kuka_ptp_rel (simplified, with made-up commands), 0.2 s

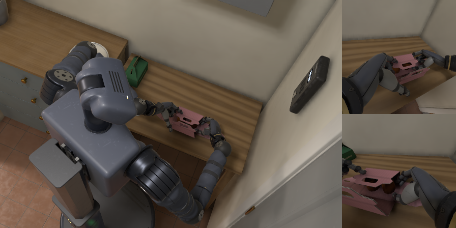R joints 11 23 -19 84 71 -47 -7, 529 -111 17, -9 66 -75, 96 25 11, 30, tips 16 24 124, 24 70 126, 6 69 125, -10 40 66, -21 39 59. L joints 57 34 -104 116 -6 -58 147, 440 -26 81, 13 -70 -70, -97 -25 7, 66, tips 15 8 124, 15 -102 125, 6 -43 74, -10 -41 65, -21 -39 59. Torso joints 768. Base. Camera -217 -401 1448, 42 26 -87, 67 -74 10

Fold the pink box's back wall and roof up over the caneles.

R: PTP_REL {A1 0.02, A2 -0.08, A3 -0.01, A4 -0.26, A5 0.11, A6 0.08, A7 -0.25}
R: GRIP(34.5)
R: SET_thumb({thumb_x -0.2, thumb_y -1.8, thumb_z 0.6})
L: PTP_REL {A1 -0.86, A2 -1.20, A3 -0.97, A4 -1.04, A5 -2.41, A6 -1.77, A7 1.85}
L: GRIP(64.1)
SET_torso({t1 1.1})
